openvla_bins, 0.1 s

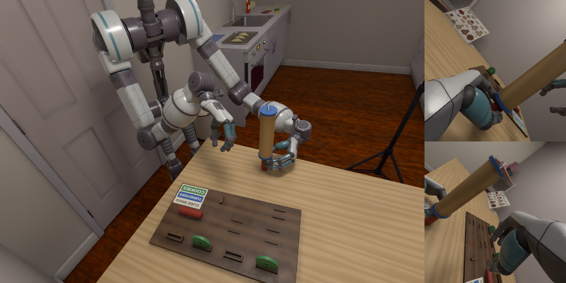R 32 12 858, -6 96 26, 59 24 -77, 43, tips 21 24 153, 34 88 155, 9 88 154. L 237 74 973, -95 30 -1, -20 -61 76, 23, tips 22 -36 153, 30 -80 155, 6 -80 155. Base. Camera 773, -11 -76 -64

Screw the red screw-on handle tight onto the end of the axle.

119 145 125 139 146 133 87 128 129 128 128 128 128 128 128 128 128 128 128 128 128 128 18 128 128 128 128 128 128 128 128 128 128 128 128
